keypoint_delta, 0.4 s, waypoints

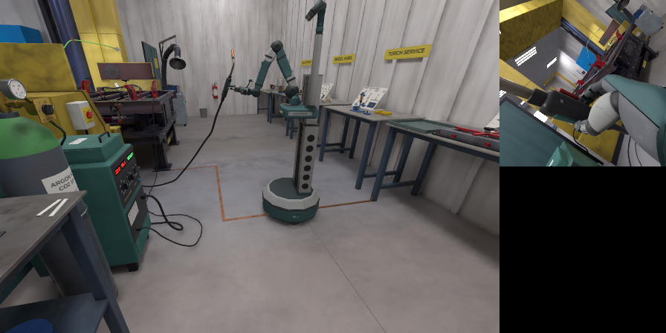R -179 102 1791, -82 -14 -55, -55 -2 83, 34, tips 4 25 123, 21 70 125, 4 77 126. Base. Camera 1296, 0 41 91, 100 0 0

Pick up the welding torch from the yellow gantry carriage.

R491500499491497512510485488t513527492i500483495m500486496 B500500500
